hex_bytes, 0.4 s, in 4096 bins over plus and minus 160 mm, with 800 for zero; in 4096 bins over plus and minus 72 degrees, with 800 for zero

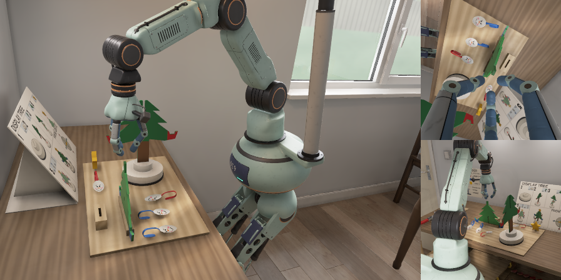R -198 365 767, 0 100 2, -95 0 -30, 27, tips 0 -21 147, 18 11 146, -19 11 147. Base. Camera 1372, 4 39 92, 100 -9 0

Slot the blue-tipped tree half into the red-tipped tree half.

89782E8778047FA77AD05800800800800800800800800800800800800
